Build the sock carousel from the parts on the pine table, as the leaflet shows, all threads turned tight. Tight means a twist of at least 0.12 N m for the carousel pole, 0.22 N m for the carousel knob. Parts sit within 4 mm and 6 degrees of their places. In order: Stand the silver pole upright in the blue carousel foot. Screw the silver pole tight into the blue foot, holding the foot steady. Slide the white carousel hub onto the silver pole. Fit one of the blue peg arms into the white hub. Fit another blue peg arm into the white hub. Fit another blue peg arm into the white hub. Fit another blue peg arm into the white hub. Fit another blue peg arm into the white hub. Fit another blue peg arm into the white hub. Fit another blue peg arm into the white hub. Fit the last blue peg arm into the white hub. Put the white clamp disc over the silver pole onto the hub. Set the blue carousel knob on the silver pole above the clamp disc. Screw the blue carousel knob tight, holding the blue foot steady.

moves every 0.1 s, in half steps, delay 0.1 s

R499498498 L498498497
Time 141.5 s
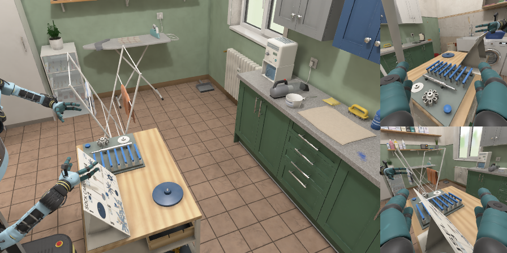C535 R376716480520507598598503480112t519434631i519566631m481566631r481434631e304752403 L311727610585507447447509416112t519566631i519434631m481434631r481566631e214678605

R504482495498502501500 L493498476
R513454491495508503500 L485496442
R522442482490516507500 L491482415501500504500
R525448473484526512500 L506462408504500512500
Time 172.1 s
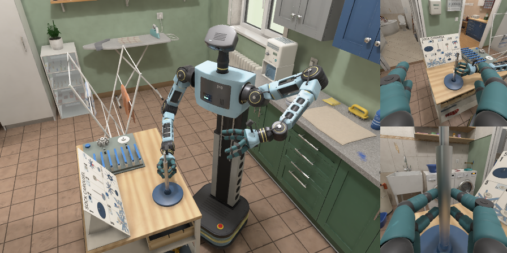C535 R468751501503499400400500497015t519486631i519517631m481517631r481486630e465733630 L539685478405531500500500600112t519566631i519434631m481434631r481566631e637633528

hold
R500506503502500499500
hold
hold
R498500501500500500500
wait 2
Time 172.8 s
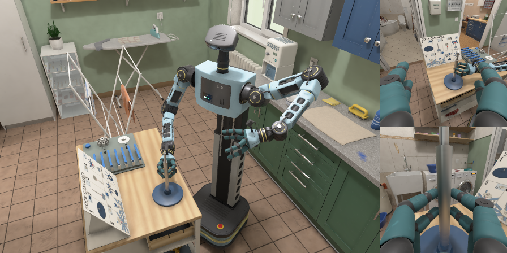C535 R468751501503499400400500497015t519486631i519517631m481517631r481486630e465733630 L539685478405531500500500600112t519566631i519434631m481434631r481566631e637633528

R500500503
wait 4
Rt500518492i500469483m500470483r500527485 Lt500497500i500504500m500504500r500496500
R500502503t500508497i500486495m500486495r500512495 Lt500488500i500512500m500512500r500488500
R500504503t500499500i500501500m500501500r500499500 Lt500488500i500512500m500512500r500488500
Rt500497500i500503500m500503500r500497500 Lt500489500i500511500m500511500r500489500
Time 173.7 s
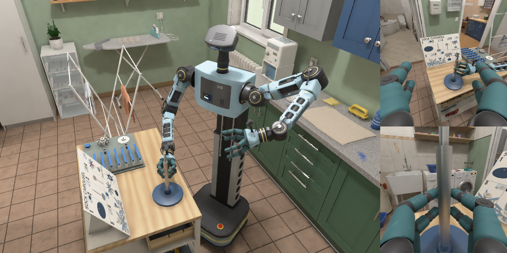C535 R468752501503499400400500497016t519485631i519517631m481517631r481485630e465733630 L539685478405531500500500600101t519558631i519441631m481441631r481559631e637633528

R500504503t500496500i500504500m500504500r500496500 Lt500489500i500511500m500511500r500489500
Rt500485500i500514500m500514500r500486500 Lt500489500i500511500m500511500r500489500
Rt500480500i500517500m500517500r500481500 Lt500489500i500511500m500511500r500489500
Rt500485500i500513500m500513500r500485500 Lt500489500i500511500m500511500r500489500
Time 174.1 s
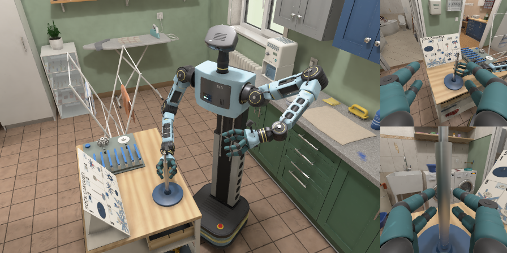C535 R468752501503499400400500497036t519474631i519526631m481526631r481476631e464733630 L539685478405531500500500600074t519544631i519454631m481454631r481546631e637633528

Lt500489500i500511500m500511500r500489500
Rt500499500 Lt500488500i500511500m500511500r500489500
Lt500489500i500512500m500512500r500488500
Lt500494500i500505500m500505500r500495500
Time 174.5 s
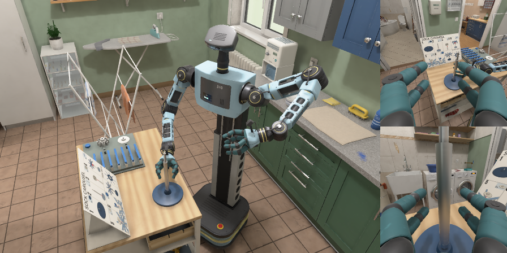C535 R468752501503499400400500497055t519464631i519536631m481535631r481465631e464733630 L539685478405531500500500600047t519530631i519467632m481467632r481533632e637633528

Lt500497500i500506500m500506500r500494500
Lt500497499i500505499m500505499r500495499
Lt500499500i500503500m500503500r500497500
Li500502500m500502500r500498500
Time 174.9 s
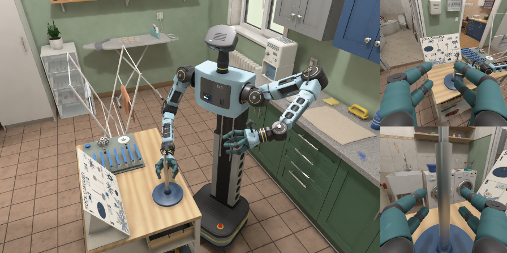C535 R468752501503499400400500497055t519464631i519536631m481536631r481465631e464733630 L539685478405531500500500600034t519525631i519474631m481474631r481526631e637633528

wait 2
R499498506
R500500527
R499502554 L498500504
R498512570504500499500 L469518505494492499500
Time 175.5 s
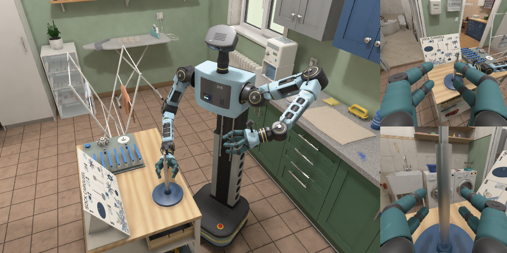C535 R468752503503499400400500497055t519464631i519536631m481536631r481465631e464733631 L539685478405531500500500600034t519525631i519475631m481475631r481525631e637633528

R497524568510498500500 L432542504488482496500
R497536551520498501500 L402562501482470496500
R496542532530498501500 L393572495480464497500
R497548520537498501500 L391576499482462496500
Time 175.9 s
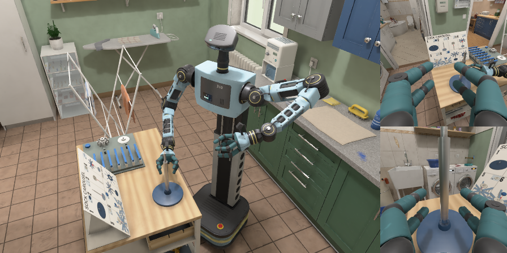C535 R468757514504507400400500496055t519464631i519536631m481536631r481464631e464731641 L528692477406531488490507599034t519525631i519475631m481475631r481525631e638640522

R498552514540498501500 L390574504487464492500
R498556514541498503500 L386562515493470483500
R496558512540498501500 L386550522499476474500
R495560513540498501500 L398536533506486464500
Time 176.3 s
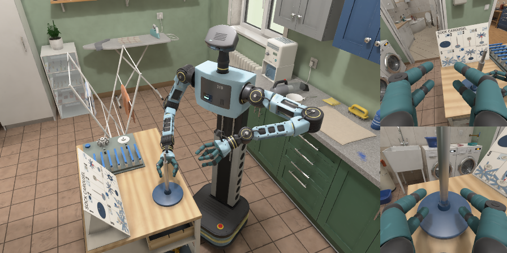C535 R468766516505530405400500495055t519464631i519536631m481536631r481464631e467732643 L509704476412535468471515595034t519525631i519475631m481475631r481525631e635672506

R495558513540498501500 L417522539511496457500e375588442
R498542511531500502500 L437508542515506455500
L451496542515512455500
L460492541516516457500
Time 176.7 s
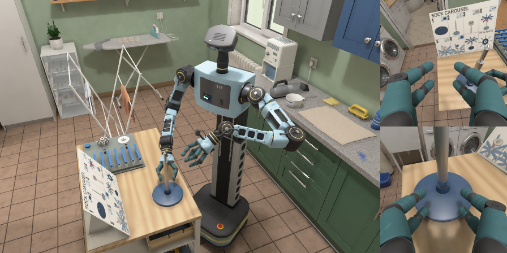C535 R467776517505549413400500494055t519464631i519536631m481536631r481464631e469733641 L495709482424557469473516595034t519525631i519475631m481475631r481525631e615691495

L463488538516516457500
L466488539516516457500
L468486538514518458500
L471486538514518458500
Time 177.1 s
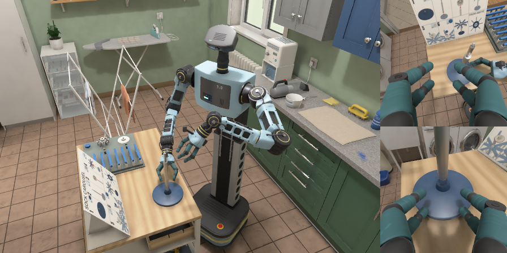C535 R467776518504550414400500495055t519464631i519536631m481536631r481464631e471734640 L489708488438577482485512598034t519525631i519475631m481475631r481525631e597691489

L472484537513518459500
L474484536513518459500
L473486534513518459500
L468492530511518460500
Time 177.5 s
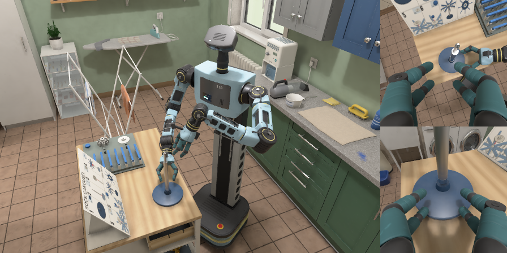C535 R467776518504550414400500495055t519464631i519536631m481536631r481464631e471734640 L485706494458590494498506600034t519525631i519475631m481475631r481525631e580687488

L459498529509516464500
L449510524504510475500
L441520520
L452520512
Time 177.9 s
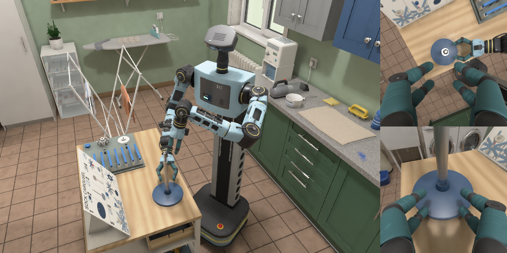C535 R467776518505550414400500495055t519464631i519536631m481536631r481464631e471734640 L478707499477597502507500600034t519525631i519475631m481475631r481525631e563682490

L473512507
hold
hold
hold
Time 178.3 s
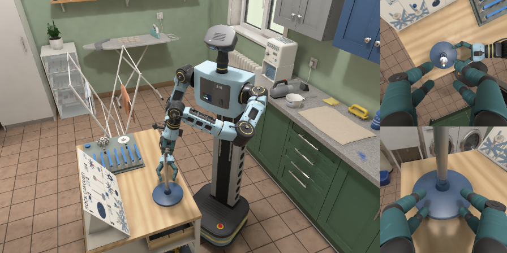C535 R467776518505550414400500495055t519464631i519536631m481536631r481464631e471734640 L473709500477597502507500600034t519525631i519475631m481475631r481525631e557681493

hold
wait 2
R504500499
L504498502
hold
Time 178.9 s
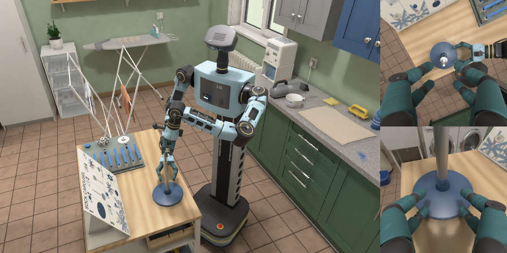C535 R467776518505550414400500495055t519464631i519536631m481536631r481464631e471734640 L473709500477597502507500600034t519525631i519475631m481475631r481525631e557682492

hold
hold
R503498473 L502496506504476492500
R505500448499498498500 L500502510509450481500
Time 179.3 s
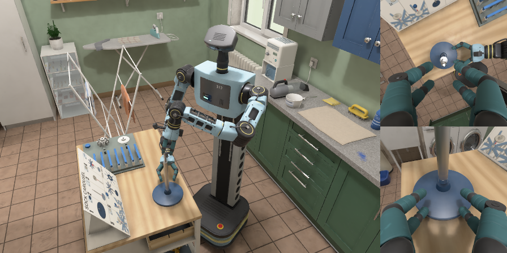C535 R467777517505550414400500495055t519464631i519536631m481536631r481464631e471734640 L473709500477597502507500600034t519525631i519475631m481475631r481525631e557682492

R506502432 L498540514510430476500e462500519
R505506438 L496586512507424473500
R504510458 L496618512505424472500
R502512479 L496622512501428474500
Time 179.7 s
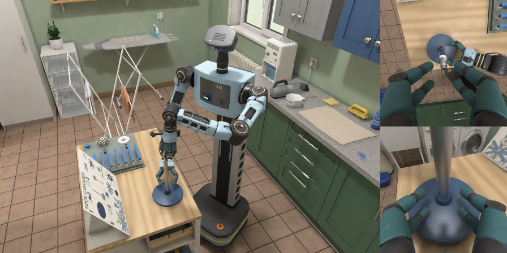C535 R468777507506550414400501494055t519464631i519536631m481536631r481464631e471735631 L472717501491600501468496595034t519525631i519475631m481475631r481525631e552682495

R502514496 L498586511500450483500
R501512502 L500544507
R502510503 L501512504499492498500
hold
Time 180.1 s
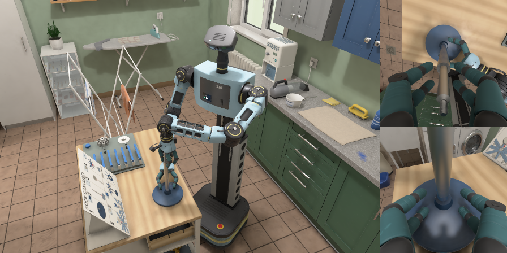C535 R468779505506549413400500494055t519464631i519536631m481535631r481464631e471735627 L472731503501600500443500582034t519525631i519475631m481475631r481525631e547688500

Rm500501500
R501508502
Rr500499501
hold
Rr500499501
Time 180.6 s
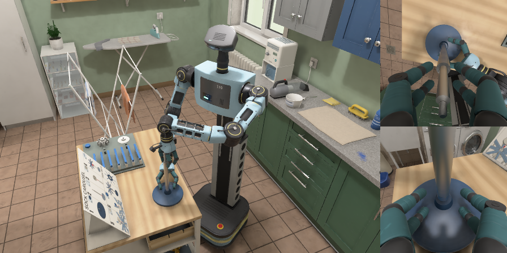C535 R468779505506549413400500494055t519464631i519536631m481536631r481465631e471735627 L472731503501600500443500582034t519525631i519475631m481475631r481525631e547688500

Rr500498501 L501498502500488500500t500497499i500504499m500504499r500496499
L500498503500470500500t500493498i500510497m500510497r500490497
L496498505500452500500t500494500i500505500m500505500r500495500
L495500506500442500500i500504501m500504501r500496501
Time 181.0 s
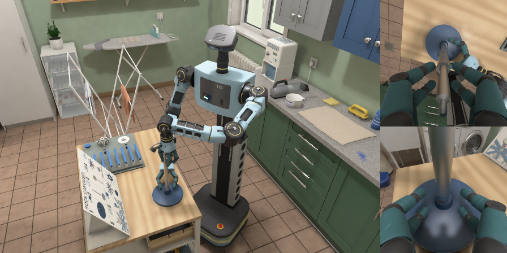C535 R468779505506549413400500493055t519464631i519536631m481536631r481465631e471735627 L472731503501600500435500576024t519520630i519481630m481481630r481519630e547688500

L493500505498438501500t500497501i500502501m500502501r500498501e492500506
Rm500501501 L492500506498438501500t500495500i500504500m500504500r500496500
Rr500497500 L493498505498448501500t500497500i500501500m500505500r500495500
L498500504500468500500t500500499m500505500r500495500
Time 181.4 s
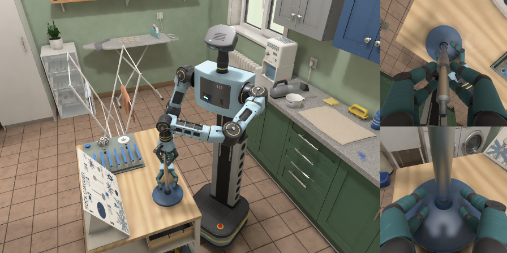C535 R468779505506549413400500493055t519464631i519536631m481536631r481465631e470735627 L470731504500600500412500548019t519517632i519482631m481484631r481516631e546689501

Rm500502500 Lm500505500r500495500
L502500499m500505500r500495500
Lm500505500r500495500
Lt500501500m500505500r500495500
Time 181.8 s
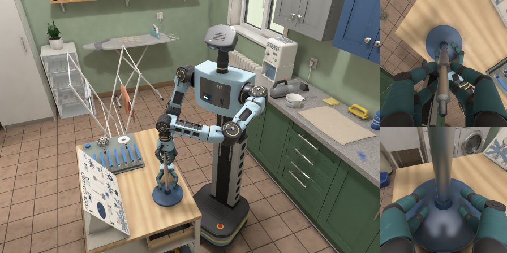C535 R468779505506549413400500494055t519464631i519536631m481535631r481464631e471735627 L470731504500600500408500539020t519518631i519481631m481490631r481510631e545689502

Lm500505500r500495500
Rm500503500r500497500 Lt500497499i500508498m500505498r500495498
L502498499t500487495i500521491m500517490r500483490
Lt500480491i500531483m500527481r500473481
Lt500479490i500533481m500529479r500471479
Rm500503501 Lt500479490
Rr500496501 L502498499
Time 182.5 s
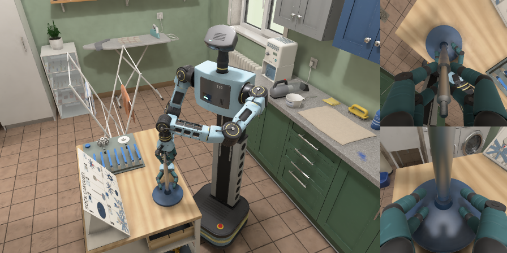C535 R468779505506549413400500494055t519464631i519536631m481535631r481464631e471735627 L470731504500600500408500539015t519516630i519485631m481495630r481505630e545689502

hold
L502498499500508500500
L507498495500548500500
Rm500504500 L513498491500596500500
L516498484501630502500
L515498480501644502500e519484482
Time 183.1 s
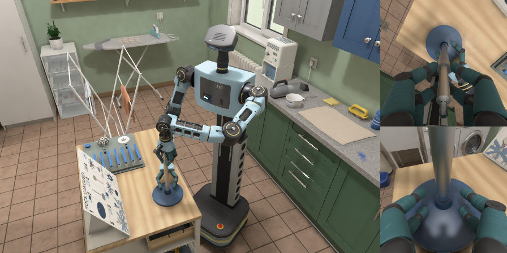C535 R468779505506549413400500494055t519464631i519536631m481535631r481464631e471735627 L471731504501600500419501559015t518516630i519485631m481495630r481505630e546689501

L511498477501648502500e513478484
L507498475500650500500
Rr500497500 L501498474500650500500
L495498476500650500500
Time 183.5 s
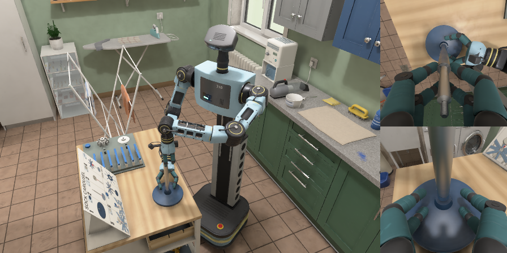C535 R468779505506549413400500494055t519464631i519536631m481536631r481464631e471735627 L473731500500600500492500600015t519516630i519485631m481495630r481505630e548686498

L491498477500648500500
L488498479500648500500
Rm500505501 L483498483500648500500e483478507
L481498487501648502500e477478509
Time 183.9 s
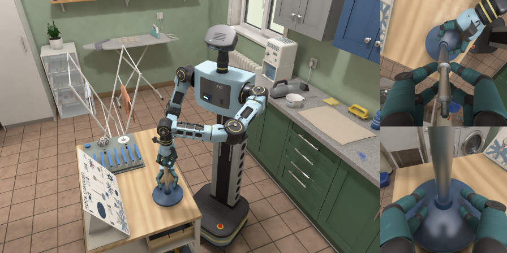C535 R468779505506549413400500494055t519464631i519536631m481536631r481464631e471735627 L471731497500600500572500570015t519516630i519485631m481495630r481505630e547683498

L480498492500648500500e475480513
Rm500505500 L478498496500648500500e477484516
L477498502500648500500e474486519
L480498507500648500500e477488516
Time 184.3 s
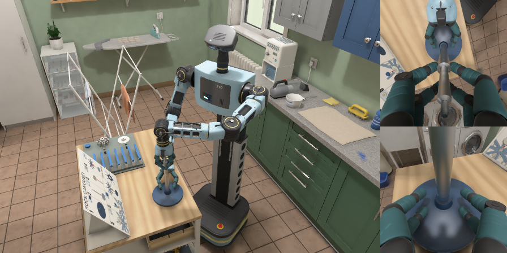C535 R468779505505549413400500494055t519464631i519536631m481536631r481463631e471735627 L468731495500600500599500489015t519516630i519485631m481495630r481505630e544680500

L481498511500648500500e480492517
L486498515500648500500e482492513
Rr500499500 L490498517500648500500e487492509
L494498519500648500500e493490505
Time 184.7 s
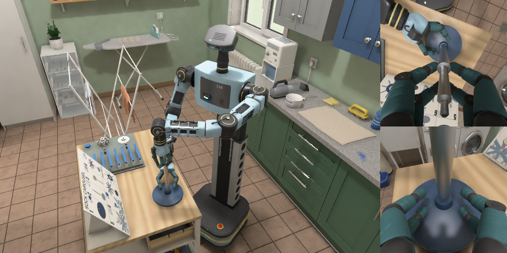C535 R468779505506549413400500494055t519464631i519536631m481536631r481463631e471735627 L464731497500600500556500417015t519516630i519485631m481495630r481505630e540679503

L499498520500648500500
L503498522500648500500
L509498520500648500500
Rr500500499 L513498518500648500500
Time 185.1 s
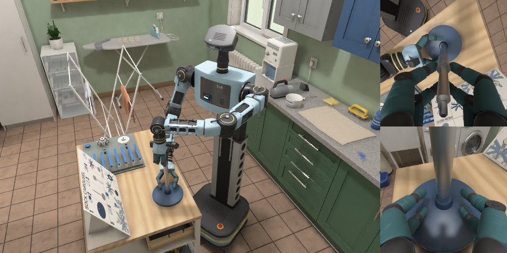C535 R468779505506549413400500494055t519464631i519536631m481536631r481463631e471735627 L464732501500600500472500404015t519515630i519484631m481495630r481505630e540678503

L518498514500650500500
L520498511500642500500t500485494i500526487m500522486r500478486e518492484
L516498506500606500500t500495498i500509497m500508496r500492496
Rr500501501 L510498503500562500500t500501500i500499500m500499500r500501500
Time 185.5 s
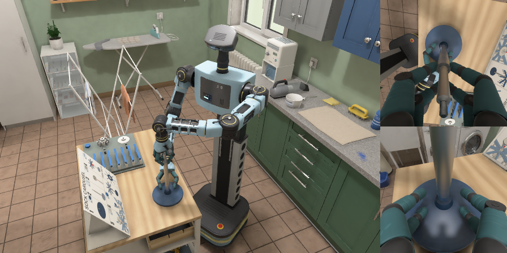C535 R468779505505549413400500494055t519464631i519536631m481536631r481463630e471735627 L466732504500600500409500459015t519516630i519484631m481495630r481505630e543678501

Lt500503500i500497500m500497500r500503500
Lt500505500i500496500m500495500r500505500
Lt500508500i500494499m500486500r500514500
Lt500505501i500495500m500487501r500513501
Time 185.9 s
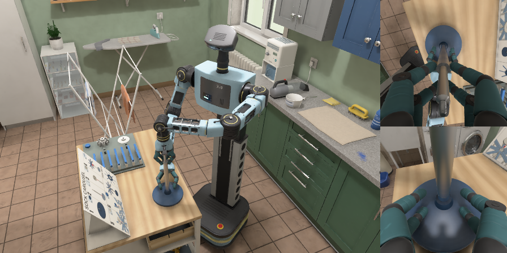C535 R468779505506549413400500494055t519464631i519536631m481536631r481463631e471735627 L467731504500600500401500485022t519519630i519480631m481492630r481508630e544677500

Rm500504501r500501500 Lt500500501i500498500m500490501r500510501
Rr500502500 L500500500500492500500t500498501
L493500497500452500500t500499500i500501500m500497500r500503500
L487500495500404500500
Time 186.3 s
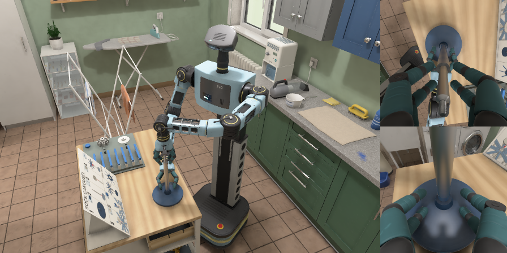C535 R468779505506549413400500494055t519464631i519536631m481536631r481463631e471735627 L467731504500600500401500485030t519522631i519477631m481479631r481521631e544677500

L483500490500368500500
L482500486500356500500
L484500482500352500500e485498513
L489500478499352498500
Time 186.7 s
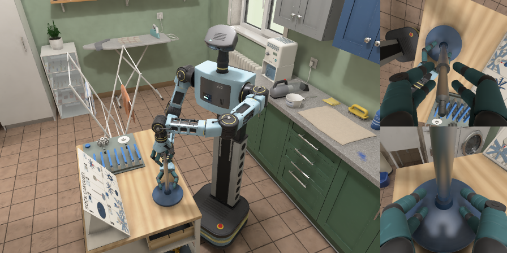C535 R468779505505549413400500494055t519464631i519536631m481536631r481463631e471735627 L465731503500600500431500428029t519523631i519477631m481478631r481522631e541678502

L494500477499352498500
Rr500503500 L501500477500352500500
L507500478498352501500
L512500479498352501500e510504490
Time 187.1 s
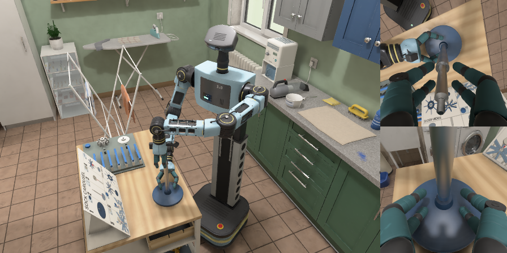C535 R468779505505549413400500494055t519464631i519536631m481536631r481463631e471736627 L463731499500600500511500401029t519523631i519477631m481477631r481523631e539678504

L516500481500352500500e514502488
L518500484500352500500
Rm500503500 L522500489500350500500
L523500494500352500500
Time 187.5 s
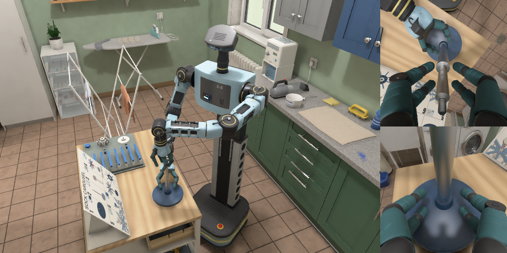C535 R468779505505549413400500494055t519464631i519536631m481536631r481463631e471735627 L466731496500600500583500445029t519523631i519477631m481477631r481523631e542679502

L523502498500352500500
L524500503500352500500e522514487
Rr500504500 L524502510500350500500e522512487
L520500515500350500500e517512490
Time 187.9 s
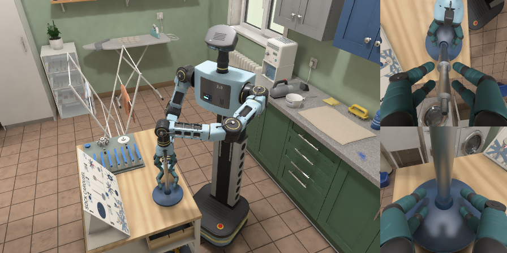C535 R468779505506549413400500494055t519464631i519536631m481536631r481463631e471735627 L470732495500600500596500529029t519523631i519477631m481477631r481523631e546682499

L517500520500352500500e511514495
L512500521502352499500e507518500
L506500523500352500500e504516502
L502500523500352500500t500496500i500505500m500505500r500495500e499516506
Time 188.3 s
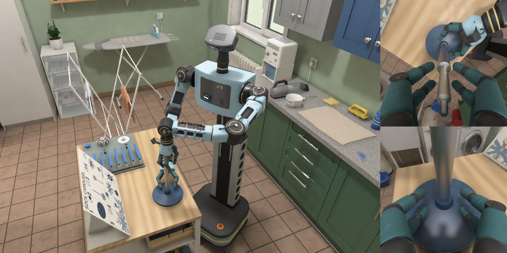C535 R468779505506549413400500494055t519464631i519536631m481537631r481464631e471735627 L473732498500600500539500592029t519523631i519477631m481477631r481523631e548684498

Rm500502500 L499502526500352500500e496516508
L492500523500352500500t500496500i500505500
L488500521500350500500t500496500i500505500m500505500r500496500
L484500516500358500500t500496500i500505500r500496500
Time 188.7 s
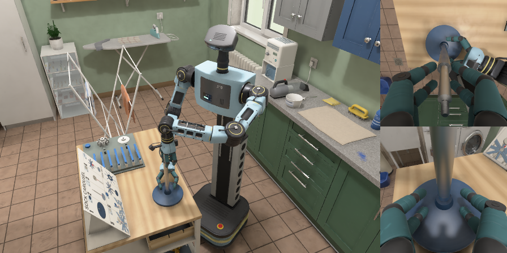C535 R468779505506549413400500494055t519464631i519536631m481537631r481464631e471735627 L472732502500600500454500589021t519519631i519482631m481482631r481518631e548687499

L488500511500400500500t500501500i500501500m500504500r500496500
L493500505500448500500i500499500m500505500r500496500
Rm500501501 Lr500496500
L500500500m500504500r500496500
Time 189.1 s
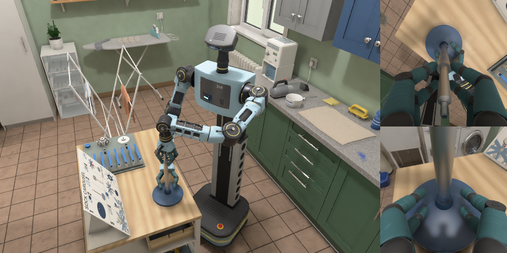C535 R468779505506549413400500494055t519464631i519536631m481537631r481464631e471735627 L470732504500600500410500543021t519519631i519482632m481486631r481514631e545689502

Lm500505500r500496500
Lr500496500
Lm500505500r500496500
L503500500500518500500m500504500r500496500
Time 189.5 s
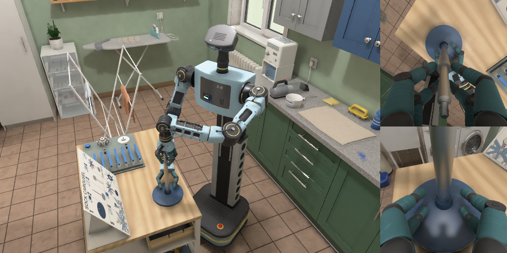C535 R468779505505549413400500494055t519464631i519536631m481536631r481464631e471735627 L470732504500600500409500541022t519520631i519482632m481492631r481509631e545690502

L509500496500562500500t500498500i500504499m500502499r500498499
L515500490500606500500t500489496i500518493m500515492r500485492e516486484
L514500482500636500500t500481492i500530485m500526483r500474483e516480481
L512500479500646500500t500478489i500534480m500531478r500469478e513478484
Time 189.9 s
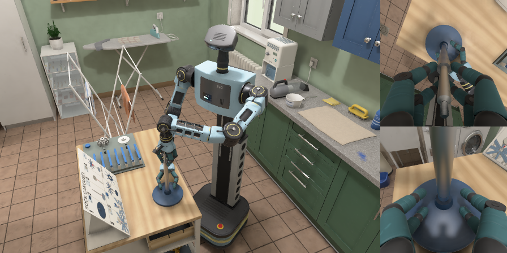C535 R468779505505549413400500494055t519464631i519536631m481536631r481464631e471735627 L471732503500600500424500566018t519518631i519484631m481495630r481507630e547689501

L508498477500648500500t500479490i500533481r500470479
L504498478500648500500m500529479
L498498477500646500500
L494498477500646500500
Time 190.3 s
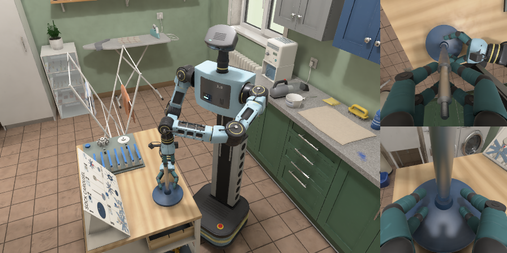C535 R468779505505549413400500494055t519464631i519536631m481536631r481464631e471735627 L473732500500600500501500600015t519517630i519485631m481496630r481506630e549686498

Rr500504500 L488498479502648499500
L486498483502648499500e485478506
L481498487500648500500e481478508
Rr500505499 L480498492501648502500e480478509
